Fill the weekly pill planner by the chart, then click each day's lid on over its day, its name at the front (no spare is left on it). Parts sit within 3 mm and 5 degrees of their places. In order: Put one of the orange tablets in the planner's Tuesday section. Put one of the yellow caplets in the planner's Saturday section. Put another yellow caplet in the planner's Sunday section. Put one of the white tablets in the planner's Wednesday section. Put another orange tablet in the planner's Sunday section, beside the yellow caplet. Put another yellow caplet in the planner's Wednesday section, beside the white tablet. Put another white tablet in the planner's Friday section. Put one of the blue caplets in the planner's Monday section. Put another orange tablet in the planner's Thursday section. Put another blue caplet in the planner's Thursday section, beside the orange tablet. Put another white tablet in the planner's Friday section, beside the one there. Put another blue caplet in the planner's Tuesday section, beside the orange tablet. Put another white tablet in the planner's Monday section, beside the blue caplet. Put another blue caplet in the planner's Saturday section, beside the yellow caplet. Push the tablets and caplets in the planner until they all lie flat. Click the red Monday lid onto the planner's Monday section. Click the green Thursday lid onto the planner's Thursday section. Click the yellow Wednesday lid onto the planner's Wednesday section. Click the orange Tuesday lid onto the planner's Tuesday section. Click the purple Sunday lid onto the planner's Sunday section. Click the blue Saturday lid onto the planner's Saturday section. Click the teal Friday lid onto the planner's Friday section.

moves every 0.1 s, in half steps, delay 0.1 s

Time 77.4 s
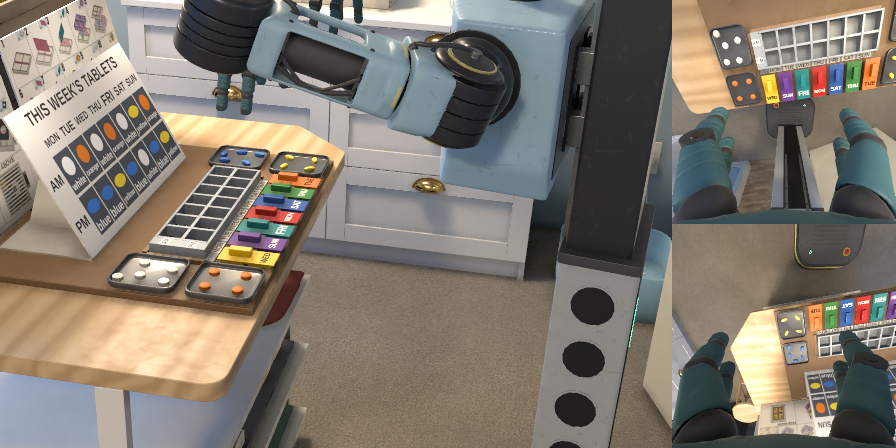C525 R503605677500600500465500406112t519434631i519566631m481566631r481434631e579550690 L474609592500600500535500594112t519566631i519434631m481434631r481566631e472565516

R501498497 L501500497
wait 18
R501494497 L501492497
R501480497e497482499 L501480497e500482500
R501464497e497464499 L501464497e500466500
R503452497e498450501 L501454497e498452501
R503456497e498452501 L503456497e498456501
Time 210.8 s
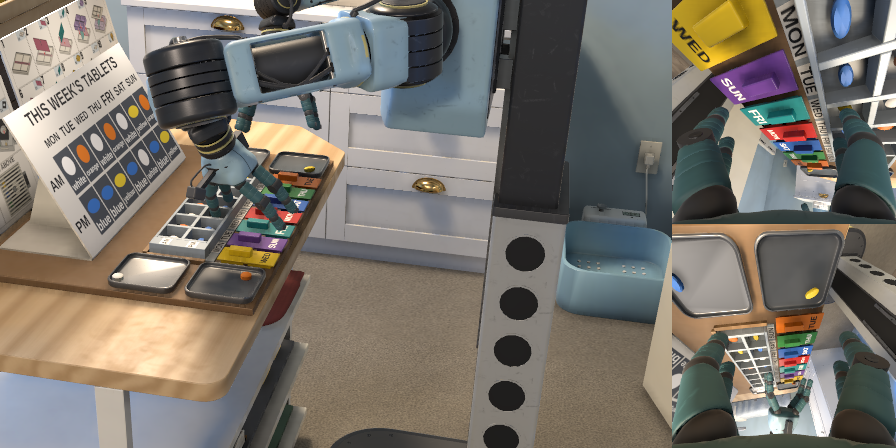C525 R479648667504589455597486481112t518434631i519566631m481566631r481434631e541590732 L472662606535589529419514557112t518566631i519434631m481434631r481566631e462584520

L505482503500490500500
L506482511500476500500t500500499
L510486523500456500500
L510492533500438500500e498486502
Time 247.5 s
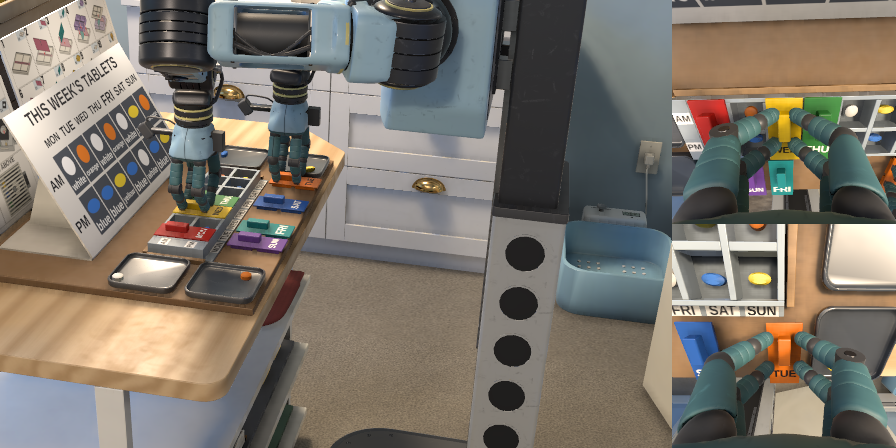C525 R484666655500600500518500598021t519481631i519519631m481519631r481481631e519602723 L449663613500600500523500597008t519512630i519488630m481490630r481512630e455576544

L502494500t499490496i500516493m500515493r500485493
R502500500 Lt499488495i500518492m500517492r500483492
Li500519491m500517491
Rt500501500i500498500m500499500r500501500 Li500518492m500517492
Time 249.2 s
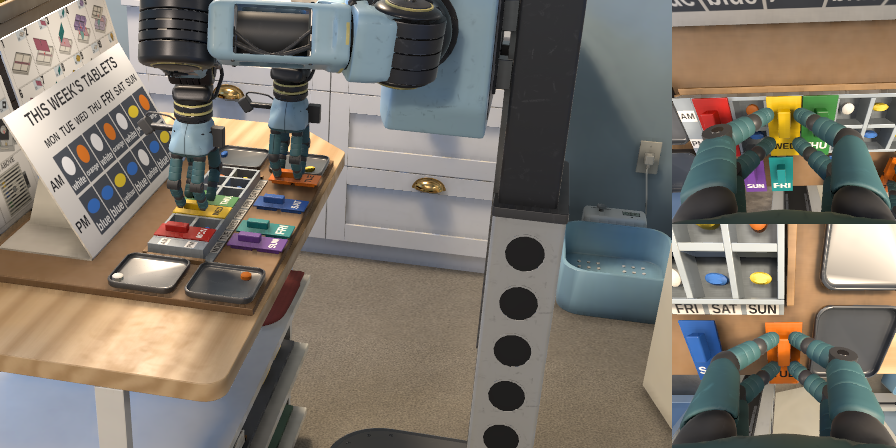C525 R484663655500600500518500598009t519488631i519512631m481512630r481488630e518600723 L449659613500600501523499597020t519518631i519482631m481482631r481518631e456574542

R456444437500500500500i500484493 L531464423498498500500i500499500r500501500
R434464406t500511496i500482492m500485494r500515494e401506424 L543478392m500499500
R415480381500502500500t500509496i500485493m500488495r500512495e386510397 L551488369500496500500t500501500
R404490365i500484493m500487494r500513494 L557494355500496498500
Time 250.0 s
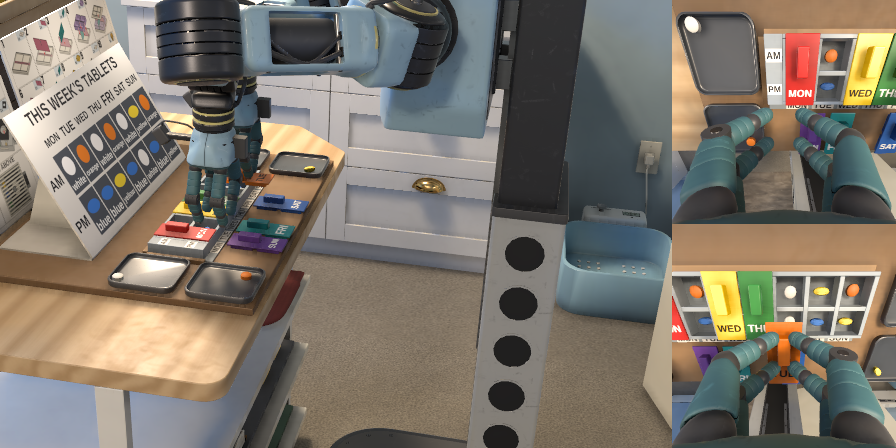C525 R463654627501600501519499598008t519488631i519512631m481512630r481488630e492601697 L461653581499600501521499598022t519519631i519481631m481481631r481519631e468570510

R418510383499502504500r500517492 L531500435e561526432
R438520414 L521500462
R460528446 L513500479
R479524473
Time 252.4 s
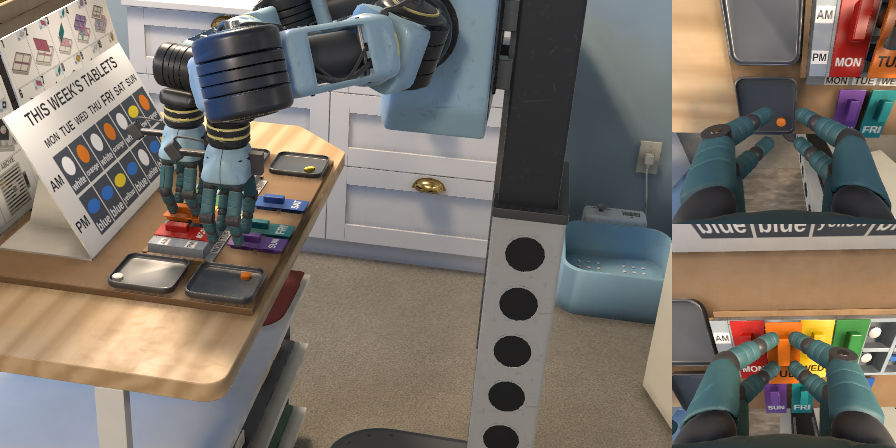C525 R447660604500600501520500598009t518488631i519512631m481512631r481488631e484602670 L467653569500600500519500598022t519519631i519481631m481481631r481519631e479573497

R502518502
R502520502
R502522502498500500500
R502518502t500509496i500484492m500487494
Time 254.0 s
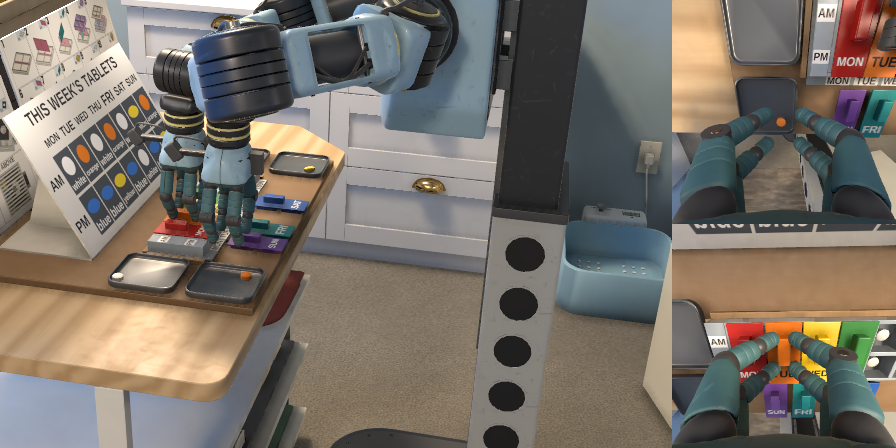C525 R447662603500600500520500598008t519488631i519512631m481512630r481488630e484602670 L467653568500600500519500598022t519519631i519481631m481481631r481519631e479573497

R502502502t500508497i500486494m500488495r500511495
R502506502t500502499i500497499m500497499r500503499
Rt500498500i500502500m500501500r500498500
R502504502t500497500i500504500m500503500r500497500
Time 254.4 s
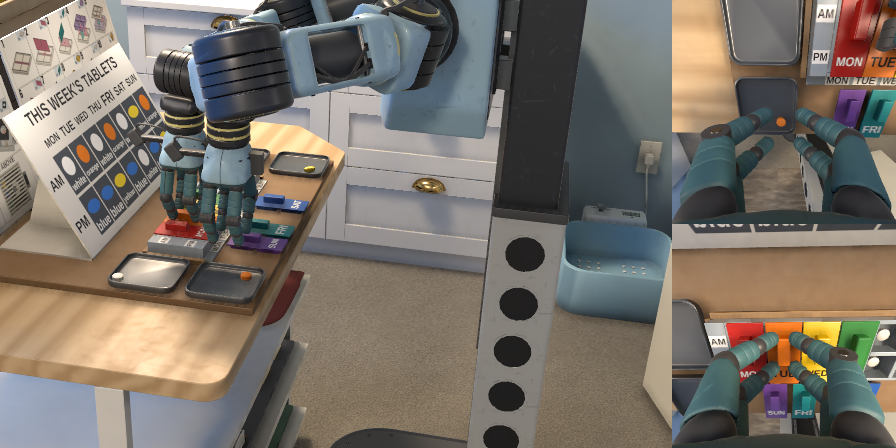C525 R447662603500600500520500598010t519487631i519513631m481512631r481487631e484602670 L467653568500600500519500598022t519519631i519481631m481481631r481519631e479573497

Rt500496500i500505500m500505500r500496500
R502500502
R502496502i500503500r500497500
R502492502t500499500i500503500m500501500
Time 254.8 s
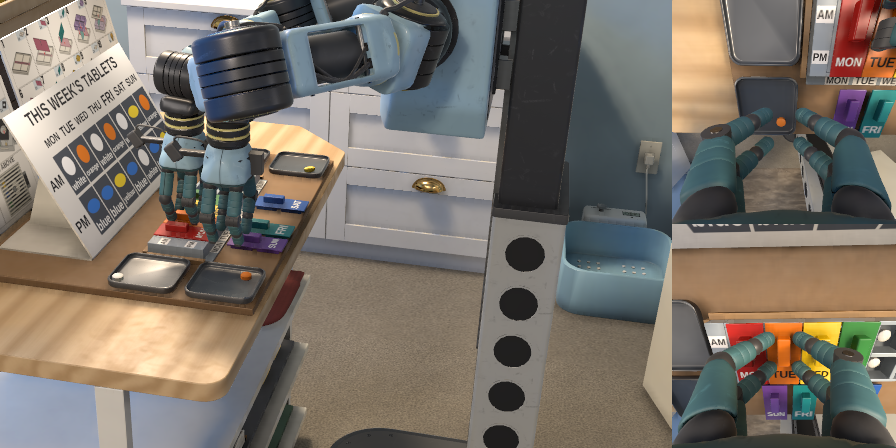C525 R447663603500600500520500598018t519483631i519517631m481517631r481483631e484603670 L467653568500600500519500598022t519519631i519481631m481481631r481519631e479573497

R502480502t500499500
R505468505i500501500m500501500r500499500
R519456515t500499500 L504498509
R536452532r500499500 L506498521
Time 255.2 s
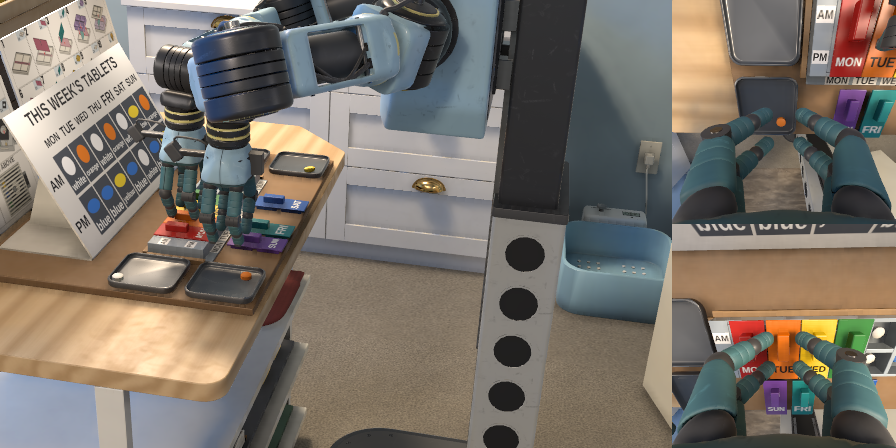C525 R447660604500600500520500598022t519482631i519520631m481518631r481482631e484602671 L467653568500600500519500598022t519519631i519481631m481481631r481519631e479573497

R567462557m500501500 L510500545
R596476582 L516502566
R621490604 L521504594
R632498612 L524506611
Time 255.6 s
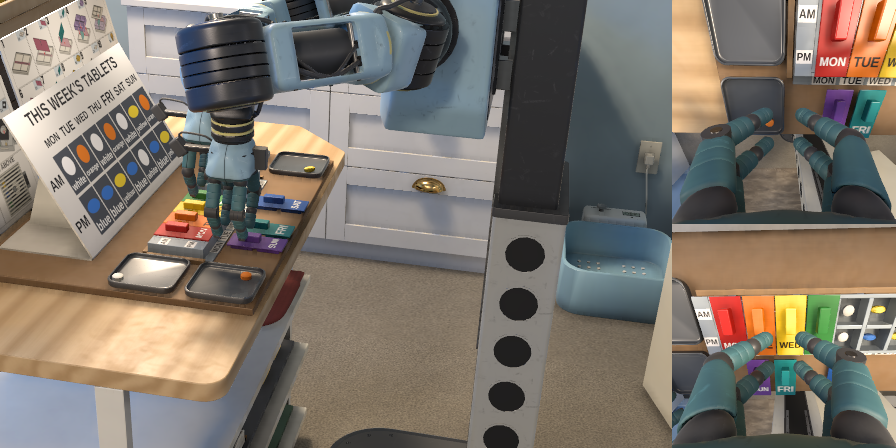C525 R457654612498600499520501598022t519481631i519520631m481519631r481481631e485601681 L468654575500600500519500598022t519519631i519481631m481481631r481519631e474573502

R627510605 L524516609
R610522590e566518596 L521528596e442512604
R579532563 L516532564e463514576
R549534536 L511532537
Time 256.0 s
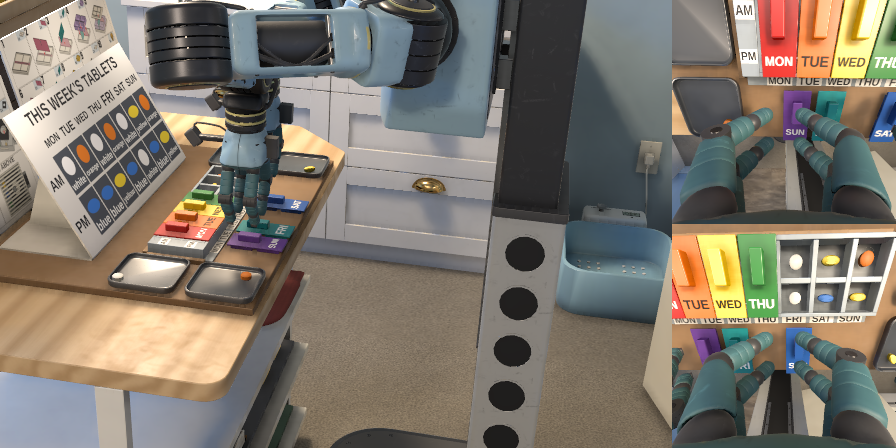C525 R475656628498600499520501598022t519481631i519520631m481519631r481481631e495602700 L471657591500600499519501598022t519519631i519481631m481481631r481519631e462573519

R525526516 L505522515
hold
hold
hold
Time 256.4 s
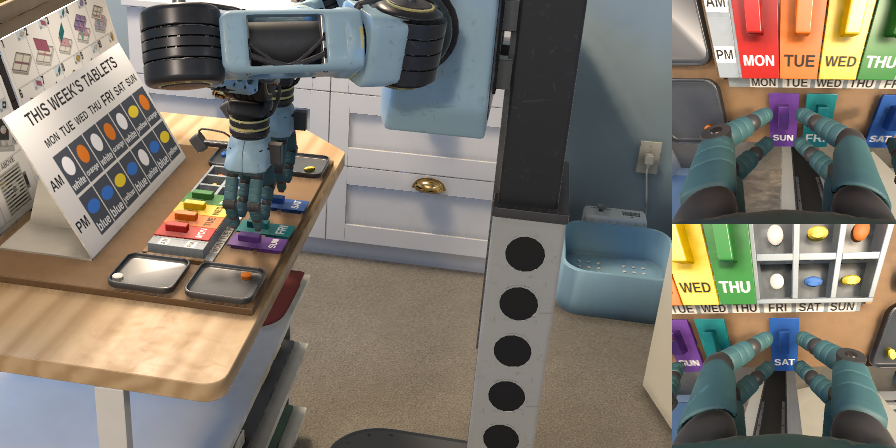C525 R479660631499600500520500598022t519481631i519520631m481519631r481481631e499605705 L472660594500600500519500598022t519519631i519481631m481481631r481519631e460575525

R502500502
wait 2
R502500500
R502500498 L502500498
hold
R502500498
hold
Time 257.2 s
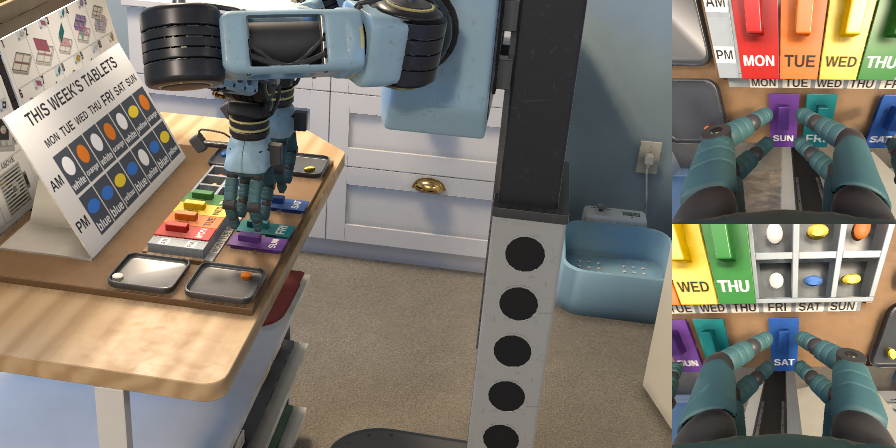C525 R479660631500600500520500598022t519481631i519520631m481519631r481481631e499605705 L472660594500600500519500598022t519519631i519481631m481481631r481519631e460575525

hold
R502512500 L502512500
R504522499500498500500 L502522500500502500500
R504530499 L502530500
R502530500 L502530500
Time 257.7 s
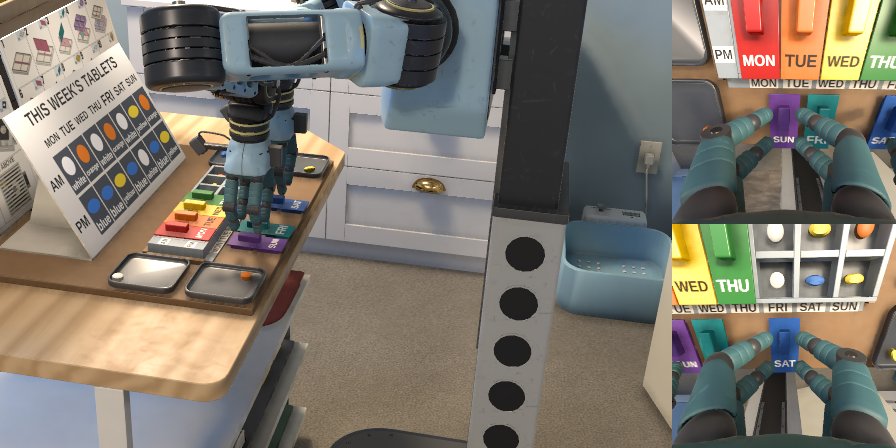C525 R479661631500600500520500598022t519481631i519520631m481519631r481481631e499606705 L472661594500600500519500598022t519519631i519481631m481481631r481519631e460576525

R502524500 L502524500
R502518500 L502518500
R502510500500500500500
hold
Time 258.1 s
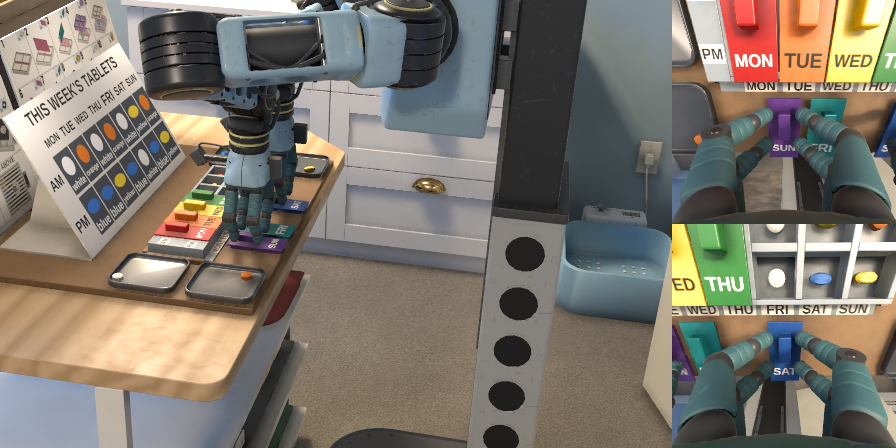C525 R480666631500600500519500598022t519481631i519520631m481519631r481481631e500607704 L472666594500600500520500598022t519519631i519481631m481481631r481519631e459578526

hold
hold
R502500502t500505500i500494500m500496500r500504500 L502500500t500496500i500504500m500504500r500495500
R502502502 L502502500
Ri500494500m500496500r500504500 Lt500496500i500504500m500504500
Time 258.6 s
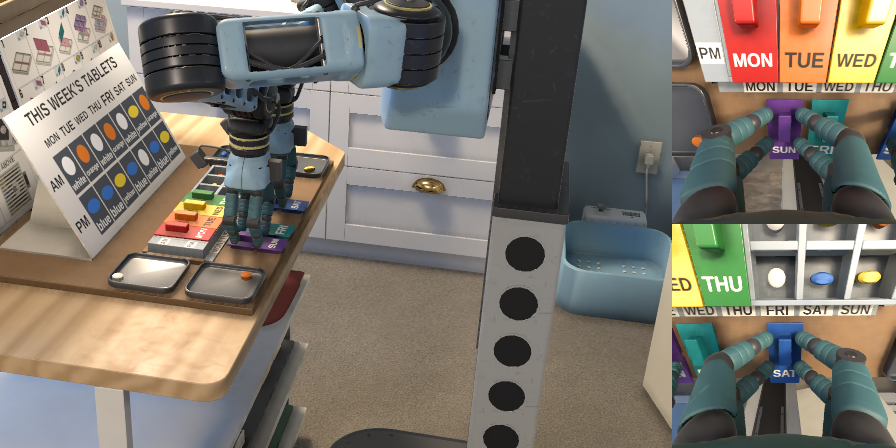C525 R479666631500600500519500598020t519482631i519519631m481518631r481482631e500607704 L472666594500600500520500598021t519519631i519481631m481481631r481518631e459579526

Rt500505500i500494500m500496500r500504500 Lt500496500i500504500m500504500r500495500
Ri500497500m500496500r500504500 Lt500496500i500504500m500504500r500495500
Rt500499500i500500499m500496500r500504500 Lt500496500i500504500m500504500
Rt500503499i500494498m500497499r500503499 Lt500498500i500503499m500503499r500496499
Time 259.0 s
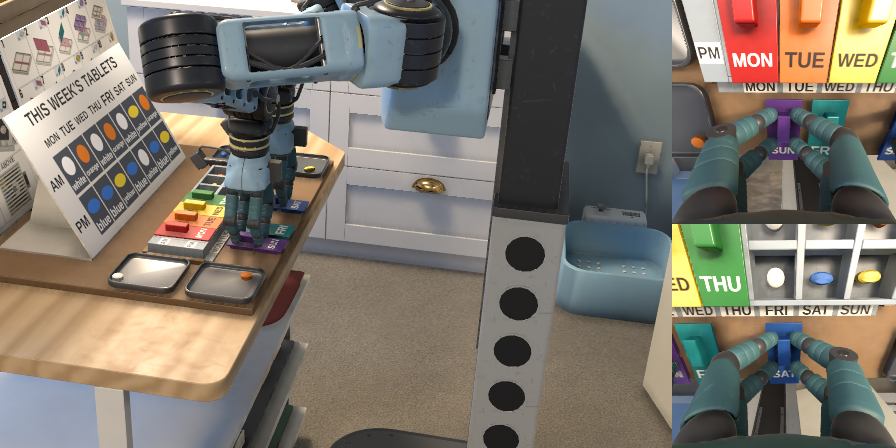C525 R480667631500600500519500598011t519487632i519514632m481514631r481486631e500607704 L472667594500600500520500598012t519513631i519486631m481486631r481513631e459579526

R502498500t500508497i500486495m500490496r500510496 L502498500t500494497i500511495m500511495r500489495
R502490500t500511496i500483493m500487494r500513494 L502488500t500489495i500518492m500518492r500482492
R502476500 L500472502t500489494i500518491m500519491r500481490
R503454506i500485494 L500450510t500489495m500518492r500482491
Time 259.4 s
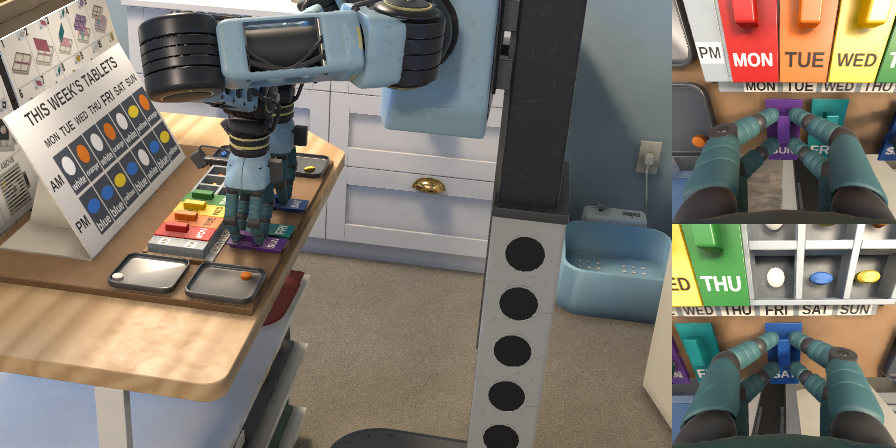C525 R480666631500600500519500598009t519487631i519512631m481512631r481488631e500607704 L472666594500600500520500598009t519512630i519487630m481487631r481511631e459579526

R505438515 L496432523
R509436541 L489436553
R514446569t500511495i500483492m500486494r500513494 L481450585
R521464602t500512495i500481491m500485493r500515493 L471472621e475492608
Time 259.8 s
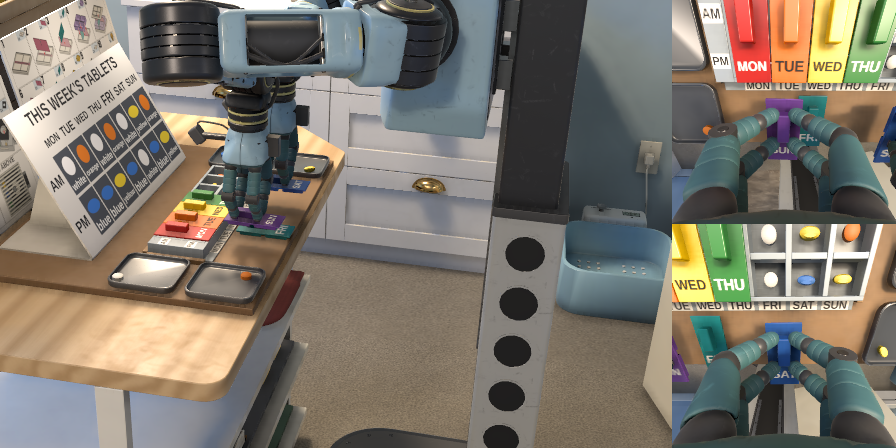C525 R480657634500600500519500598009t519488631i519512631m481512630r481488630e500604707 L471657598500600500520500598008t519512630i519487630m481487631r481511631e459575527

R527480627t500513494i500479490m500483492r500517492 L466484647e478502636
R530490643 L463492663
R533494647 L462496670
R531496635 L462500672
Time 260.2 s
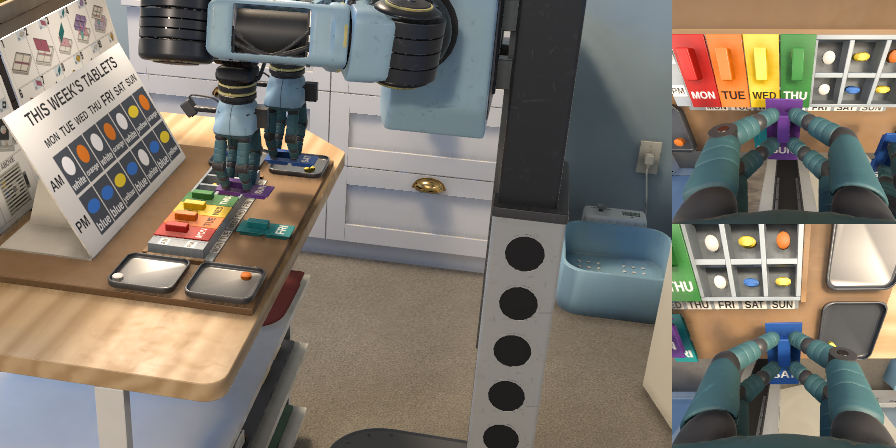C525 R484654653500600499519501598008t519488631i519512631m481512630r481488630e513598721 L465654621501600499520501598008t519512630i519487630m481487631r481511631e455574546

R527496613 L463500667
R519496584 L466506648
R514496554t500508496i500485493m500489495r500511495 L472514625
R508498531 L479524585
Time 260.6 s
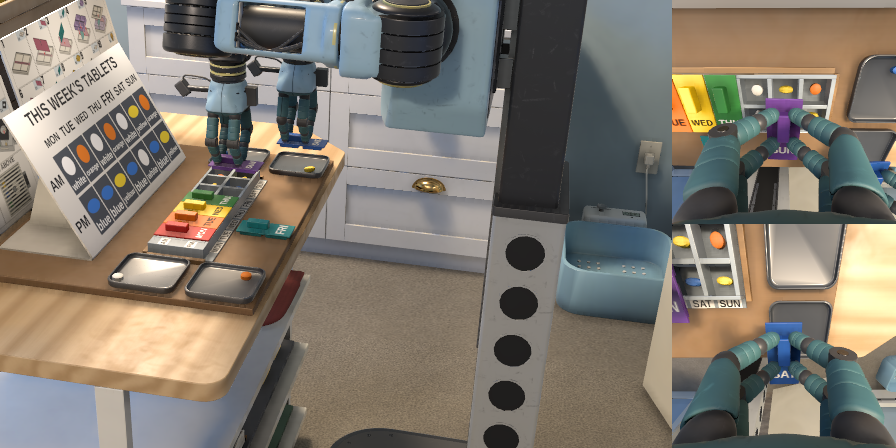C525 R487653671500600499519501598008t519488631i519512631m481512630r481488630e533591731 L459655646501600498520501598008t519512630i519487630m481487631r481511631e458579570

L487528551
Rt500509497i500485494 L494522521
hold
hold
